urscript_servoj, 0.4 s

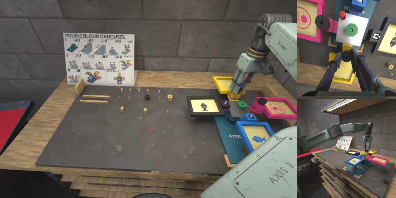R joints 65 112 -97 61 -68 95 162, 753 -350 167, 0 0 -100, -23 97 0, 27. Torso joints 619. Base. Camera 239 5 554, 73 5 -68, 7 -100 0
servoj([1.1388, 1.9539, -1.6849, 1.0638, -1.1787, 1.6582, 2.8256])
rq_move(198)
set_torso([0.619])
set_base([0.000, 0.000, 0.0000])

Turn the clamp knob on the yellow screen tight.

servoj([1.1393, 1.9316, -1.6430, 1.0594, -1.2164, 1.6832, 2.3254])
rq_move(166)
set_base([0.000, 0.000, 0.0002])
